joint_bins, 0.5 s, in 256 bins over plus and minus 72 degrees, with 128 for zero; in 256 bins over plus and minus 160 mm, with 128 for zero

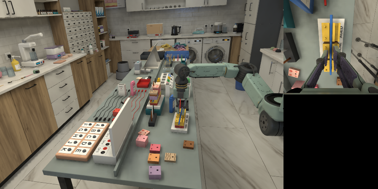R joints 57 107 -79 106 -71 95 116, 691 -7 86, 0 0 -100, -90 -44 -1, 15. Torso joints 619. Base. Camera 172 870 631, 63 -67 -39, -75 -66 -6

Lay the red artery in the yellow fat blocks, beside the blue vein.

130 127 126 99 123 136 95 47 128 128 128 128
